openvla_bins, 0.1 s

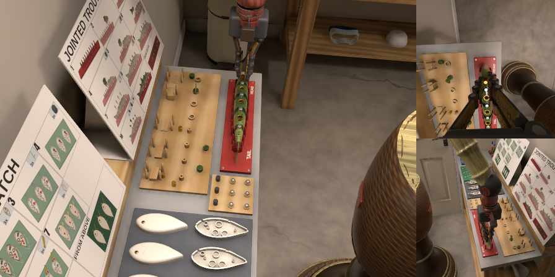R 94 -182 1166, -2 65 76, 99 9 -5, 9. Base. Camera 852, 2 -65 -76

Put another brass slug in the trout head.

128 128 128 128 128 128 0 128 128 128
